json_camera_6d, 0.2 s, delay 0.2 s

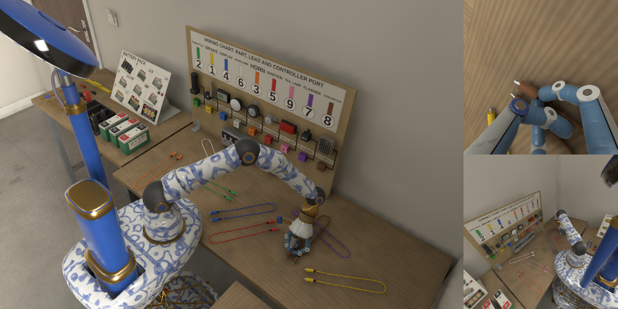R 229 380 1430, -31 90 29, 56 -7 82, 15, tips 0 29 102, 9 1 133, -9 0 133. Base. Camera 1236, 1 -75 -66
{"arm": {"position": [0.229, 0.380, 1.430], "rotation": [-0.766, -0.421, 0.485, 0.561, -0.070, 0.825], "gripper": 0.015, "thumb": [0.000, 0.029, 0.102], "index": [0.009, 0.001, 0.133], "middle": [-0.009, 0.000, 0.133]}, "base": [0.000, 0.000, 0.000]}

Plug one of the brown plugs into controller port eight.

{"arm": {"position": [0.229, 0.380, 1.430], "rotation": [-0.766, -0.421, 0.485, 0.561, -0.070, 0.825], "gripper": 0.001, "thumb": [0.000, 0.029, 0.102], "index": [-0.004, -0.001, 0.125], "middle": [0.005, -0.001, 0.124]}, "base": [0.000, 0.000, 0.000]}
